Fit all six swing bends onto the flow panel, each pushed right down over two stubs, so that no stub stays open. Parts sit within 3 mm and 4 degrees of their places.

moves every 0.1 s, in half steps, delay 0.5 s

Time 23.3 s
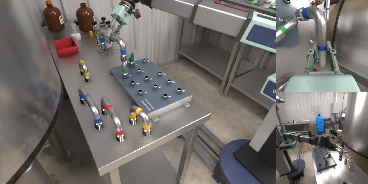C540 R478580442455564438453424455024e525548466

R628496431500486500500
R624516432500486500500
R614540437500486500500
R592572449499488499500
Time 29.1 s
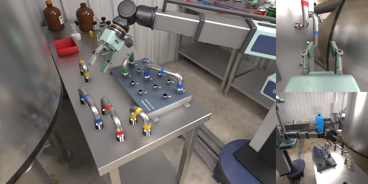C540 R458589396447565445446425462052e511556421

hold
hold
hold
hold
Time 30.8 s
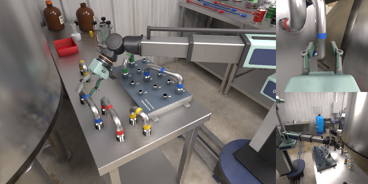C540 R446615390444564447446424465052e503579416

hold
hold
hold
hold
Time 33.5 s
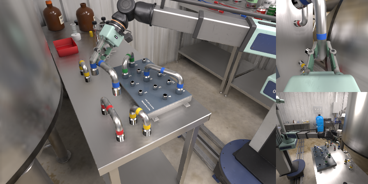C540 R467584405451564441451423459024e520551433

R619478584500478500500
R614482583500480500500
R596504568499482499500
R572530551500488497500
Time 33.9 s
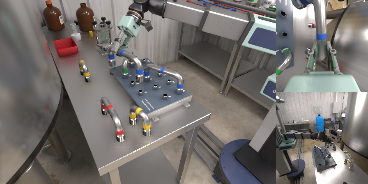C540 R485581418458564435456423454024e534549447

R543558530500492497500
R522574515
R507584507
R502586504
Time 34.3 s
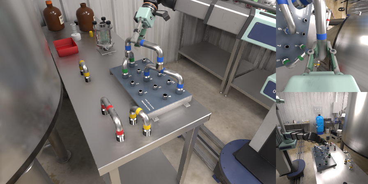C540 R503578431465564431461423449024e546547459

R500580503
R501570501
R501558501
R501548501
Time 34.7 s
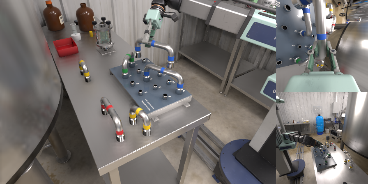C540 R511586436469564430463423447024e550555463

R500542500
R500538500
R500528500
hold
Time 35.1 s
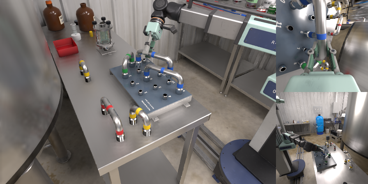C540 R511599436469564430463424447024e550566463

R501506501
hold
hold
R500508500500500500510
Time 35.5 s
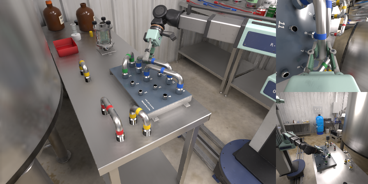C540 R511606436469564430463424447024e550571463

hold
hold
R500506500
hold
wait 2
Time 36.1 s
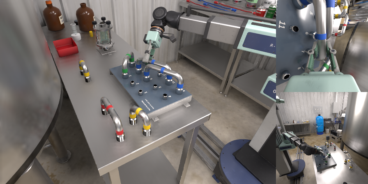C540 R511607436469563429463423447025e550572463

hold
R512482517
R524462533
R530438544501500501500
R524422545506496503518
R494426533523488511500
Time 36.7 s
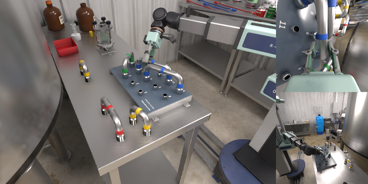C540 R511607436469564429463423447034e550572463

R462440520540476519500
R435466508555466527500
R424486502560458529500
R421498503563454529500
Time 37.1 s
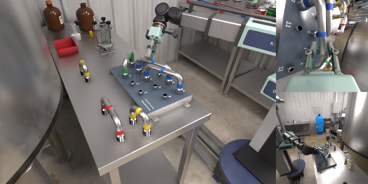C540 R514600441468564430464424446034e553565467

R419504504565452528500
R419506504564450525500
R418506503564448522500
R418506503564444519500
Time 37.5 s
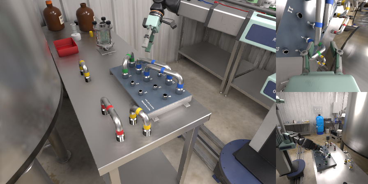C540 R507592444470576443482436425052e545553464

R417506504564442516500
R418506503564440514500
R418506503564440511500
R418506503564438508500
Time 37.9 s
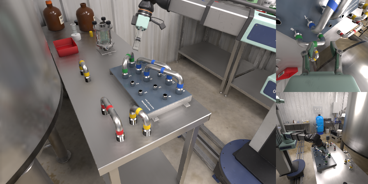C540 R494593445471589464512466407052e533547455

R418506505564438505500
R417504504565436501500
R418504503565436498500
R418504503565436495500
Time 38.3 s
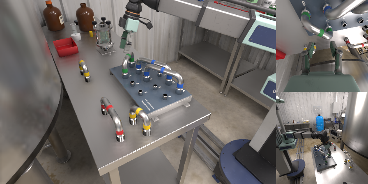C540 R481594445472595487544500410052e520545444

R418504503565436492500
R418504503566436488500
R418502503566436485500
R418502503566436479500
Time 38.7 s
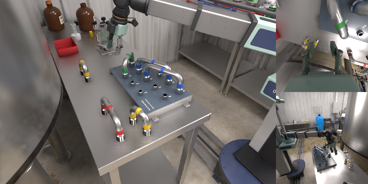C540 R467595446471595514574531440052e509546433

R417504504566436477500
R417504501568438474500
R417504501568438471500
R418506500568440468500
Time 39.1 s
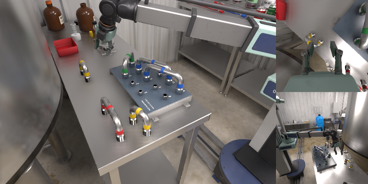C540 R456596446469589533589540477052e498549423

R421512503565446468500
R439528501550458476500
R462544500533474485500
R482544502517486491500
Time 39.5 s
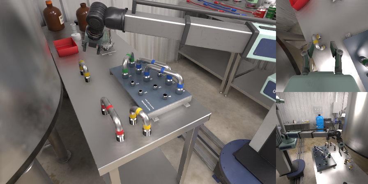C540 R441597447465576555593524527052e487555414

R494532500
R497518500
hold
hold
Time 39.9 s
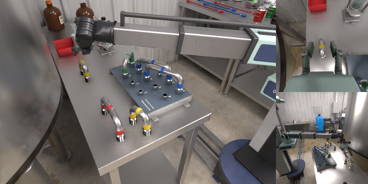C540 R432600447461566565587502549052e479564408

hold
hold
R500524500499498501500
R501546499
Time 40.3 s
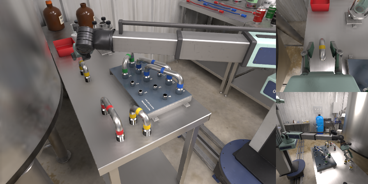C540 R431604447461564566586499552052e478568407

R501566499
R500568500
R500550500
hold
hold
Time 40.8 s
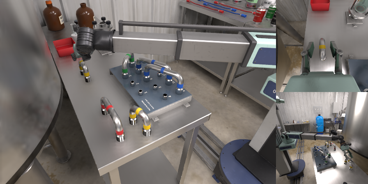C540 R431608447460564565585500552052e479571408

R500502500500498500460
R500500500500498500460
R500500500500500500460
hold
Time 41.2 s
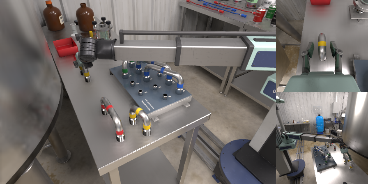C540 R431616447460564565585500552052e479578408

R500500500500500500464
hold
hold
hold
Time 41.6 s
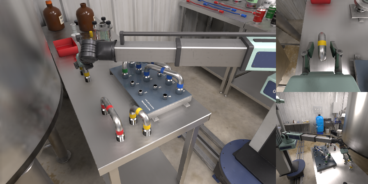C540 R431616447459564565585500553036e479579408

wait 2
R500476500
R500450500
R500428500
R501422499
R500442500
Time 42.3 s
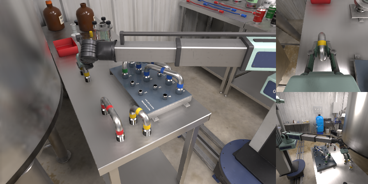C540 R431616447459564565585500553024e479579408

hold
hold
hold
hold
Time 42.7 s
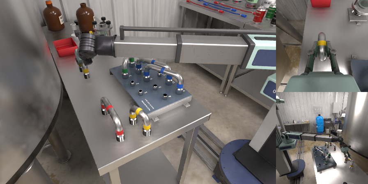C540 R431607447459565565585500553024e479571408

hold
R524492487
R549486472501502501500
R579478454
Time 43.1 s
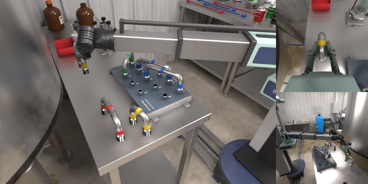C540 R431603447459564565585500553024e479568408

R599474442
R611472434500502500500
R618470433500504500500
R619470431
R618470430500504500500
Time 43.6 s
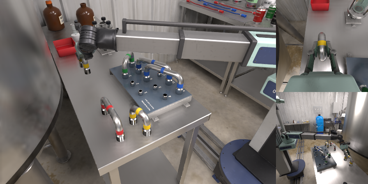C540 R437602444460564565585500553024e485567405

R618470433
R617470431500504500500
R618470433
R617470431
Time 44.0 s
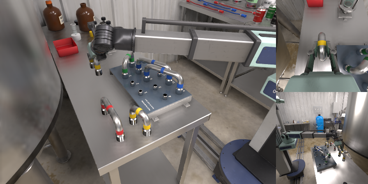C540 R454597433460564566586500551024e502563395

R618470430500502500500
R617478431500504500500
R607502439
R590530448
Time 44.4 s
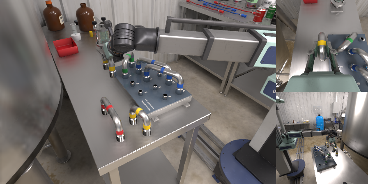C540 R473593423461564566587500550024e520559385

R560548466
R532552481
R512542493
R503530497
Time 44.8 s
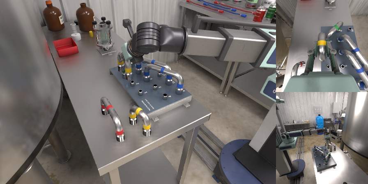C540 R491589412462564567587500549024e537556376

R501514499
hold
hold
hold
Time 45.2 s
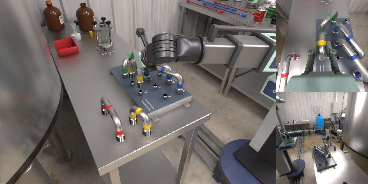C540 R499597407463564567588500548024e545563372

R500510500
R500522500
R501532499
R501536499
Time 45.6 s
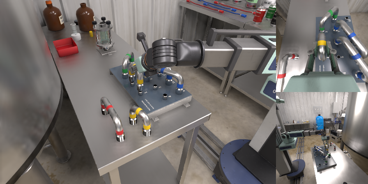C540 R499599407463564567588500548024e545565372

R501536499
R500534500
R500524500
hold
R503506500499500499500
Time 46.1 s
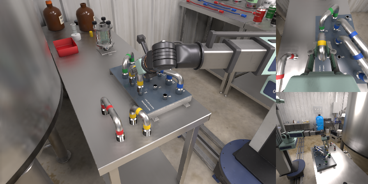C540 R499602407463564567588500548024e545568372

hold
hold
R501506501497500497513
hold
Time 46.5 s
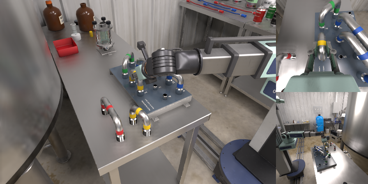C540 R499607407462563568588500548025e545572372

hold
R500504500
hold
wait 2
R500474500
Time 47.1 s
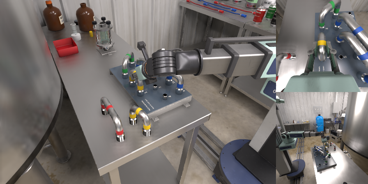C540 R499607407463564567588500548036e545572372

R500448500
R501424490
R502418474500496500514
R504434440500490500500
R507458408499484499500
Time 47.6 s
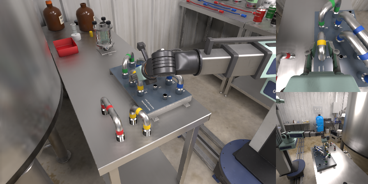C540 R499607407463565567588500548038e545571372

R510484381497480497500
R511502365497478497500
R512512358496476499500
R512516358496476499500
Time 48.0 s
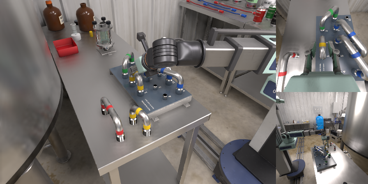C540 R499595404462565566587500550038e545561370

R511524362494476497500
R512530374496478496500
R508542409497484497500
R504548449
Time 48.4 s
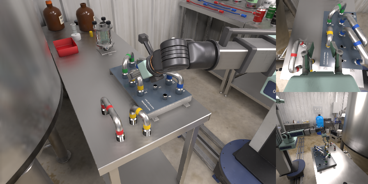C540 R501594384456566561581500559052e550560356

R502542480
R501530496
hold
hold
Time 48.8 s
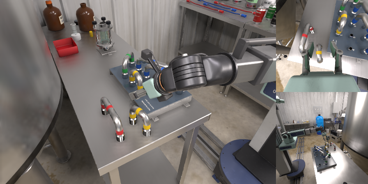C540 R502598364450568554573500569052e554562343

hold
hold
R499524499500502500500
R499548499500504500500
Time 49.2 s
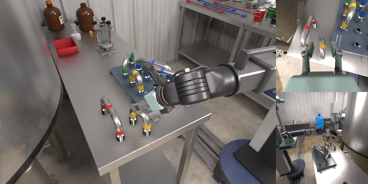C540 R503604362449568553572500570052e555567341

R499566499
R500568500
R500548500
R500528500
hold
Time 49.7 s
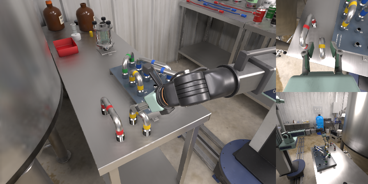C540 R502608361450568553573500569052e554569341

R500504500500500500460
R500502500500500500460
R500502500500500500460
R500500500500500500460
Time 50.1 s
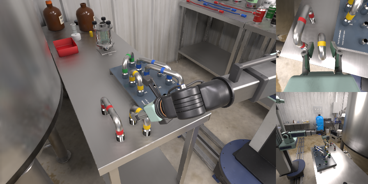C540 R502615361450568553573500568052e554576341

R500500500500500500476
hold
hold
hold
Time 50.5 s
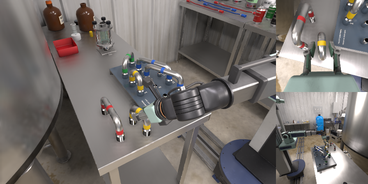C540 R502616361450568553573500568024e554577341

R500476500
R500452500
R500428500
R500424500500500500500
R500442500
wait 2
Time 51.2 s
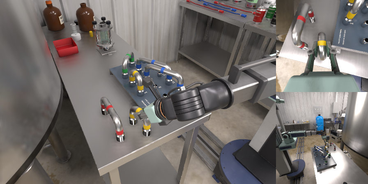C540 R502615361450568553573500568024e554575341

hold
hold
hold
R504474507500502500500
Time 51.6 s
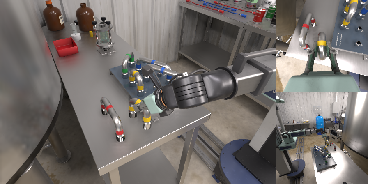C540 R502604361450569553573500568024e554567341

R512450519500504500500
R528436549500510500500
R545442578500514500500
R557452603501518501500
R565462615501522501500
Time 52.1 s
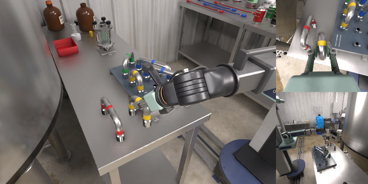C540 R502603361450568553573500568024e554566341

R567466618501522501500
R567472618501524501500
R563486611501522501500
R557506600501520499500
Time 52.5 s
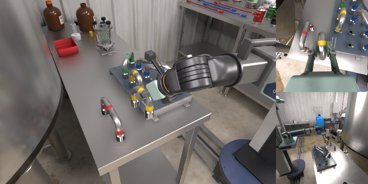C540 R507595369453569556576500565024e558558348

R542534572501514499500
R528554546
R513564521501504501500
R506562508
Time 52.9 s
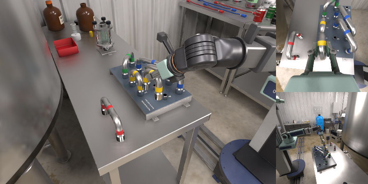C540 R517589388459568561583500555024e565555361

R503554503
R500546500
R500540500
R500536500
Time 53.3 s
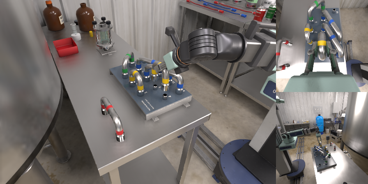C540 R524595399464568564587500549024e568561368

R501526499
hold
R501506499499500499500
hold
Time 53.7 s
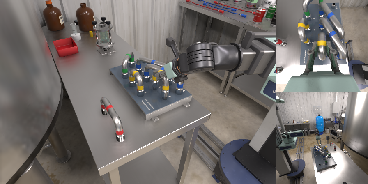C540 R524603400464568565588500548024e569568368

hold
hold
R500506500499500499510
R500506500499500499509
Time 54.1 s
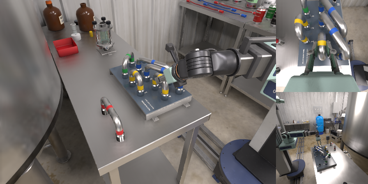C540 R524607400464567565588500548024e569570368

hold
hold
hold
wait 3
R500474500
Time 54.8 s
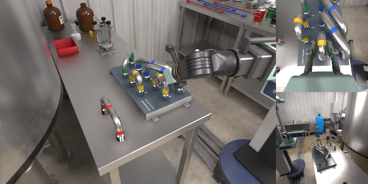C540 R524608400464567565588500548034e569571368

R500446500
R496418496
R488406492499500501518
R467414474497500506500
R442430457496500510500
R414460436495500514500
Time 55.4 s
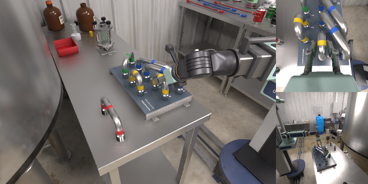C540 R524606400465568564588500548034e569568368

R396486421492498517500
R384508413491498519500
R380518409489498520500
R378520408488500522500
